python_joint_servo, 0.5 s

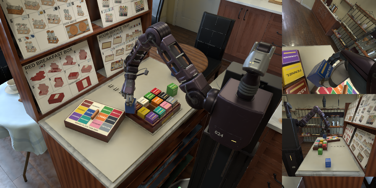R joints 5 134 -100 104 38 60 28, 103 -506 175, 1 0 -100, 90 44 1, 47, tips 13 9 104, 20 68 106, 6 68 106, -9 35 47, -18 35 43. Torso joints 737. Base. Camera 836 63 994, -63 -44 -64, -59 81 3
arm.servo_j([0.093, 2.347, -1.750, 1.807, 0.669, 1.053, 0.485])
arm.gripper.move(0.047)
arm.move_thumb(0.013, 0.009, 0.104)
arm.move_index(0.020, 0.068, 0.106)
arm.move_middle(0.006, 0.068, 0.106)
arm.move_ring(-0.009, 0.035, 0.047)
arm.move_little(-0.018, 0.035, 0.043)
torso.move(0.737)
base.move(0.000, 0.000, 0.000)

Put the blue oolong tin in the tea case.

arm.servo_j([0.222, 2.420, -2.243, 2.042, 0.962, 1.040, 0.278])
arm.gripper.move(0.032)
arm.move_thumb(0.015, 0.031, 0.101)
arm.move_index(0.019, 0.057, 0.104)
arm.move_middle(0.005, 0.056, 0.103)
